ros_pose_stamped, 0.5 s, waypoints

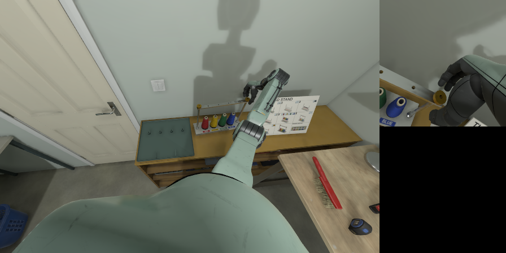R 871 -61 283, 0 0 -100, 89 46 0, 56, tips 20 15 149, 30 90 150, 8 89 150, -13 48 80. Base. Head 24 54. Camera 97 30 865, 54 24 -81, 41 -91 0
pose: {position: {x: 0.8711, y: -0.0607, z: 0.2833}, orientation: {x: 0.517, y: 0.856, z: 0.001, w: 0.001}}
gripper: {position: 0.0555}
thumb: {thumb_x: 0.0195, thumb_y: 0.0149, thumb_z: 0.1487}
index: {index_x: 0.0303, index_y: 0.0899, index_z: 0.1500}
middle: {middle_x: 0.0080, middle_y: 0.0891, middle_z: 0.1500}
ring: {ring_x: -0.0133, ring_y: 0.0481, ring_z: 0.0801}
base: {forward: 0.0000, left: 0.0000, turn_left: 0.000}
head: {pan: 0.420, tilt: 0.937}

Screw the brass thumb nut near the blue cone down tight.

pose: {position: {x: 0.8710, y: -0.0607, z: 0.2832}, orientation: {x: 0.517, y: 0.856, z: 0.001, w: 0.001}}
gripper: {position: 0.0416}
thumb: {thumb_x: 0.0195, thumb_y: 0.0254, thumb_z: 0.1488}
index: {index_x: 0.0303, index_y: 0.0858, index_z: 0.1500}
middle: {middle_x: 0.0080, middle_y: 0.0848, middle_z: 0.1499}
ring: {ring_x: -0.0133, ring_y: 0.0485, ring_z: 0.0796}
